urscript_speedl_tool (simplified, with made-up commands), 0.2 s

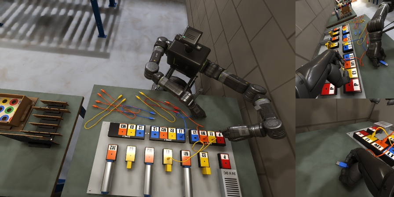R 455 923 402, 41 86 29, 58 0 -82, 12, tips 17 28 107, 18 67 108, 6 43 75, -10 40 66, -21 39 59. L 500 757 221, -5 97 26, 98 0 20, 12, tips 18 -28 106, 17 -66 108, 6 -43 74, -10 -40 66, -21 -39 59. Base. Camera 1742, 7 88 47, 100 -8 0

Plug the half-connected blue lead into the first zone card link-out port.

right: speedl(in_tool([-0.004, -0.001, 0.004, 0.00, 0.00, 0.00]), a=5)
right: rq_move(222)
right: set_thumb([0.000, 0.000, 0.000])
right: set_index([0.000, 0.000, 0.000])
right: set_middle([0.000, 0.000, 0.000])
right: set_ring([0.000, 0.000, 0.000])
right: set_little([0.000, 0.000, 0.000])
left: speedl(in_tool([0.000, 0.000, 0.000, 0.00, 0.00, 0.00]), a=5)
left: rq_move(223)
left: set_thumb([0.000, 0.000, 0.000])
left: set_index([0.000, 0.000, 0.000])
left: set_middle([0.000, 0.000, 0.000])
left: set_ring([0.000, 0.000, 0.000])
left: set_little([0.000, 0.000, 0.000])
set_base([0.000, 0.000, 0.00])
